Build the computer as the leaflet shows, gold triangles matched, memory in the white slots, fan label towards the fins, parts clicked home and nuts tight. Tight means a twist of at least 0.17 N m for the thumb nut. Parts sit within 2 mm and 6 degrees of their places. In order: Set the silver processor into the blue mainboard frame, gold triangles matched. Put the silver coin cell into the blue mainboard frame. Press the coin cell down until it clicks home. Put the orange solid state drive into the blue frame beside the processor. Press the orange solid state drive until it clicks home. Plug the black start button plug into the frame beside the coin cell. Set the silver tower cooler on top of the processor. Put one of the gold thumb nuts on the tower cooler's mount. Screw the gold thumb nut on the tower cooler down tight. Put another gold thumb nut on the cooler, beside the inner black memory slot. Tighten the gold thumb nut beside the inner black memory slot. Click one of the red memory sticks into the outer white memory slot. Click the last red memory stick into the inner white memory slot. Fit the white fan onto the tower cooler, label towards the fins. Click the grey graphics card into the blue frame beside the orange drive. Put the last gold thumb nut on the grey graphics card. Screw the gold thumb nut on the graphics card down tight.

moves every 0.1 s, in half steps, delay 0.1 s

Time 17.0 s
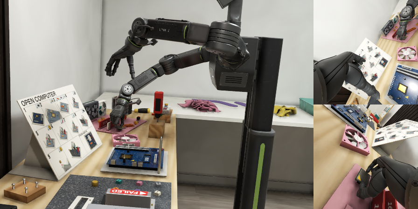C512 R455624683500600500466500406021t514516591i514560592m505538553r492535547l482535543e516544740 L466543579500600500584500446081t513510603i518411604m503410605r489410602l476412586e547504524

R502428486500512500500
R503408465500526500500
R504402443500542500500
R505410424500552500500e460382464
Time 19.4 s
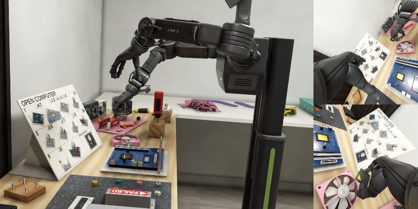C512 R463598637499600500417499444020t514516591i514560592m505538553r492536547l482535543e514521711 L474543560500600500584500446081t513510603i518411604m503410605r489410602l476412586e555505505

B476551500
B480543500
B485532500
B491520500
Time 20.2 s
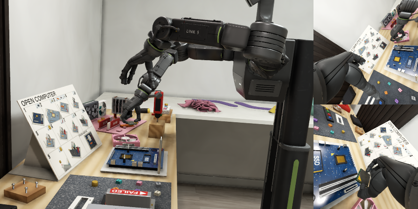C512 R474598610500600500417500444020t512516591i515560592m505538553r491536547l482535543e525521684 L484543533500600500584500446081t513510603i518411604m503410605r489410602l476412586e565504479

hold
hold
Rt502512496
hold
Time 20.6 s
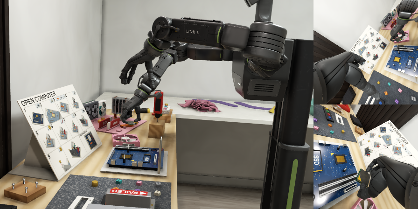C512 R474598610500600500417500444020t512516591i515560592m505538553r491536547l482535543e525521684 L485543533500600500584500446081t513510603i518411604m503410605r489410602l476412586e566505478

hold
hold
hold
hold
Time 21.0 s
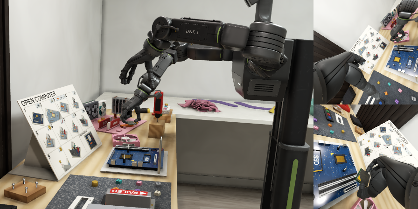C512 R474598610500600500417500444020t514516591i515560592m505538553r491536547l482535543e525521684 L484543533500600500584500446081t513510603i518411604m503410605r489410602l476412586e566504478

hold
R501494482500514500500
R502490459500530500500
R500494419500552500500
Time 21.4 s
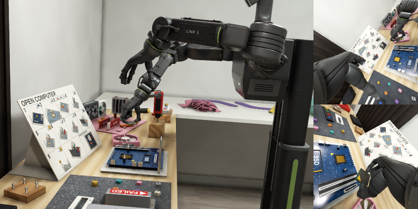C512 R474598610500600500416500445020t514516592i515560592m505538553r491536547l482535543e525521683 L484543533500600500584500446081t513510603i518411604m503410605r489410602l476412586e566504478

R499504389500568500500e469538375
R499534373498576500500e475560344
R501564374498576502500e488574328
R503588400498562502500e506590351
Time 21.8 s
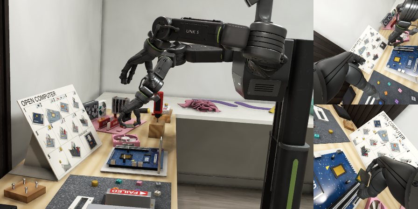C512 R473599596501600500404501474020t514516592i515560592m505538553r491536547l482535543e520526668 L484543533500600500584500446081t513510603i518411604m503410605r489410602l476412586e566504478

R504598433498546502500e521602386
R505590465500528502500e530598429
R504576485e530584459
R503550495
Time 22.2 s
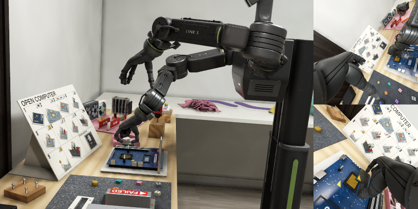C512 R473613582500600500400500502020t514516592i515560592m505538553r491536547l482535543e522540648 L484543533500600500584500446081t513510603i518411604m503410605r489410602l476412586e566504478

hold
R502510502
hold
hold
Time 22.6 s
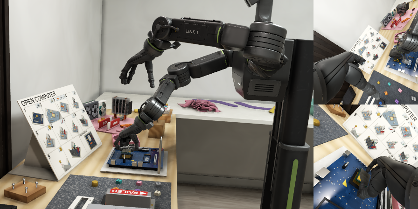C512 R473619581500600500400500505020t514516592i515560592m505538553r491536547l482535543e525547646 L484543533500600500584500446081t513510603i518411604m503410605r489410602l476412586e566504478

hold
R502498502
hold
R502500502
R502504502
R500510502498500502500
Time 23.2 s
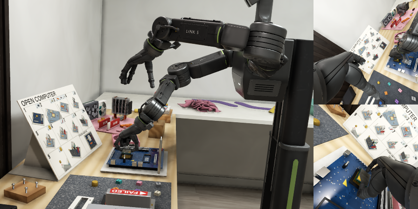C512 R473620581500600500400500505020t514516592i515560592m505538553r491536547l482535543e525547646 L484543533500600500584500446081t513510603i518411604m503410605r489410602l476412586e566504478

R500512502e510520497
R500514502e512524496
R501512504e512526496
R502512502e512526496
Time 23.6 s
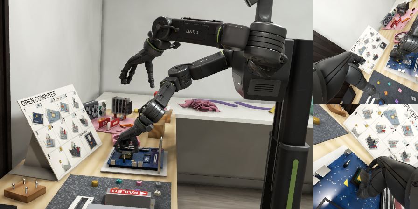C512 R473622581499600500400499505020t514516592i515560592m505538553r491536547l482535543e526550646 L484543533500600500584500446081t513510603i518411604m503410605r489410602l476412586e566504478

R502512502e509522495
R502512502e512524496
R502512502e511520494
hold
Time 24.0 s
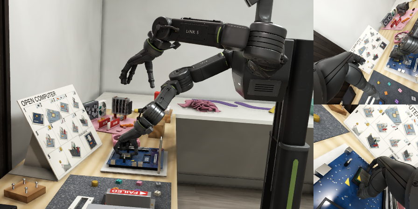C512 R473624581499600500400499505020t514516592i515560592m505538553r491536547l482535543e527553646 L484543533500600500584500446081t513510603i518411604m503410605r489410602l476412586e566504478

hold
R502504502t501513495i501487495
R502498502
hold
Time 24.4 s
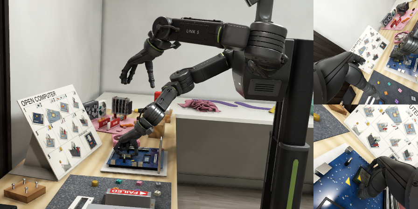C512 R473624581499600500400499505021t514516591i514560592m505538553r491536547l482535543e528555645 L485543533500600500584500446081t513510603i518411604m503410605r489410602l476412586e566504478

hold
hold
hold
hold
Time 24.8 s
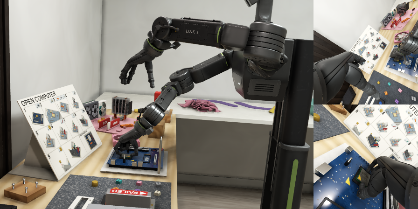C512 R473624581499600500400499505021t514516591i514560592m505538553r491536547l482535543e528555646 L484543533500600500584500446081t513510603i518411604m503410605r489410602l476412586e566504478

Rt501509498i502491497
Rt500502499i500498499
Rt500499500i500501500
Rt499498500i499502500
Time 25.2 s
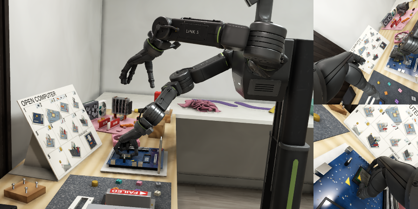C512 R473624581499600500400499505021t514516591i514560592m505538553r491536547l482535543e528555646 L484543533500600500584500446081t513510603i518411604m503410605r489410602l476412586e566504478

Rt500497500i500503500
Rt499495500i499506500m500499502r500500501l500500501
Ri499506499m500500505r500500503l501498502
Rt499498499m500500505r500499503l500498504
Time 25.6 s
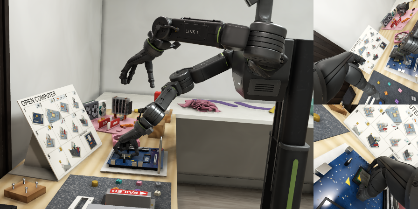C512 R473624581499600500400499505026t514512591i513565592m505537554r491536548l482535543e528555646 L484543533500600500584500446081t513510603i518411604m503410605r489410602l476412586e566504478

Rm500500505r500498506l500499503
Rm500500505l500500502
Rr500500503l500501503
R502492502m500500503r500500502
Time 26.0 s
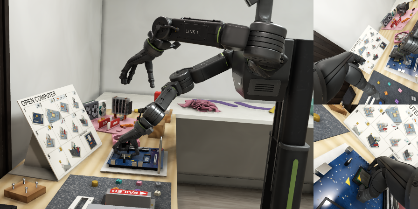C512 R473624581499600500400499505029t513511591i513568591m505537560r491534553l482533547e528555646 L484543533500600500584500446081t513510603i518411604m503410605r489410602l476412586e566504478

R502488502l501500501e502504500
Rl501500501
Rr500499501
Rl500500501
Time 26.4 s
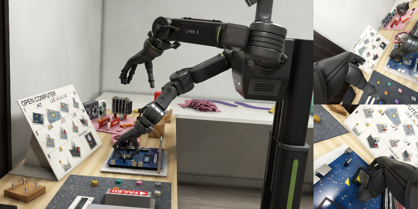C512 R473623581499600500400499505029t513511590i513568591m505537562r491534555l482533549e528555646 L484543533500600500584500446081t513510603i518411604m503410605r489410602l476412586e566504478

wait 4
R501496504
hold
hold
hold
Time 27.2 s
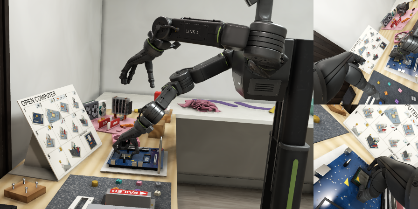C512 R473623582499600500400499505029t513511590i513568591m505537562r491533556l482533550e528555646 L484543533500600500584500446081t513510603i518411604m503410605r489410602l476412586e566504478

R507498503t500501500i500499500
R509498503t501505500i501495500e504510499
Re504512499
Rt501504500i501495500
R504498501500500500500t500503500i500495500
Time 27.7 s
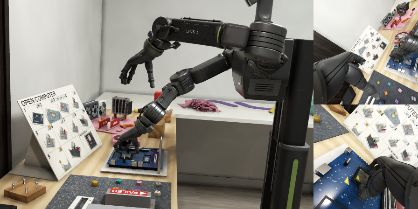C512 R474623582499600500400499505023t514515590i514564591m505537562r491533556l482533550e529556647 L484543533500600500584500446081t513510603i518411604m503410605r489410602l476412586e566504478

Ri500495500
Ri500495500
Rt500502500i500495500
Rt501503500i501495500
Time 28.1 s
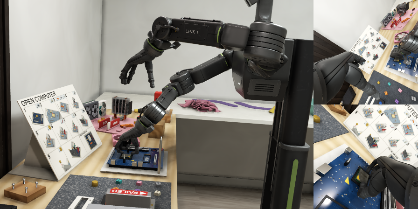C512 R474623582499600500400499505017t513517591i514558591m505537562r491533556l482533550e529556647 L484543533500600500584500446081t513510603i518411604m503410605r489410602l476412586e566504478

Rt501504500i501495500
Rt501504500i501495500
R500500502t500504500i500495500
R500502502t500504500i500495500
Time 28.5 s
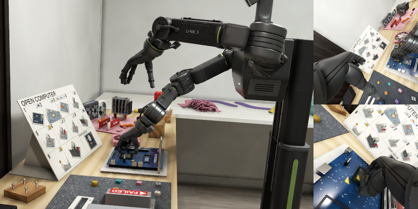C512 R474623582499600500400499505010t514521591i515552592m505537562r491533556l482533550e529556647 L484543533500600500584500446081t513510603i518411604m503410605r489410602l476412586e566504478

R503504504t500504500i500495500
R503504506t500504500i500495500
R501504504t500504500i500495500
R498502502i501495500
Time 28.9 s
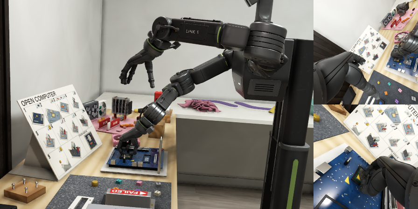C512 R474623582499600500400499505003t514526591i515547592m505537562r491533556l482533550e529557647 L484543533500600500584500446081t513510603i518411604m503410605r489410602l476412586e566504478

R498502498t500504500
R499502496t500504500
R503502495t500505500i500499500
R506502497t501504500
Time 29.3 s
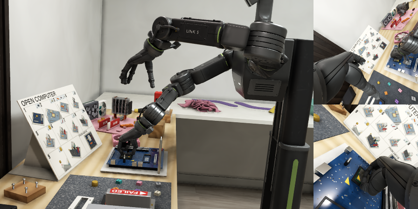C512 R473624582499600500400499505000t514530591i516542591m505537562r491533556l482533550e529557646 L485543533500600500584500446081t513510603i518411604m503410605r489410602l476412586e566504478

R508500499t501504500
R508500501t501504500
R507502505t500501499i500498499
R505502507t501503498i501495498m500500499r500500499l501500499
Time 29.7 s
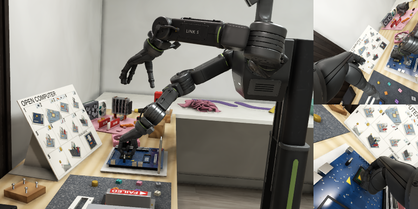C512 R474624581499600500400499505000t514534591i516543592m505537562r491533556l482533550e529557646 L484543533500600500584500446081t513510603i518411604m503410605r489410602l476412586e566504478

R501502510t501506496i501493496m500500497r500500497l501500498
R499500508
R499500504m500500497l500500498
R500500500m500500497r500500498l500500498
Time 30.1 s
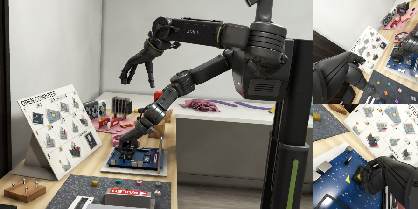C512 R474624582499600500400499505000t515534590i519541591m505537560r491533553l482533548e529557647 L485543533500600500584500446081t513510603i518411604m503410605r489410602l476412586e566504478

Rr500500498
Rm500500497r500500498l500500498
Rr500500498
Rm500500498r500500498l500501498
Rm500500498r500501498
Rm500500498r500501498l500501498
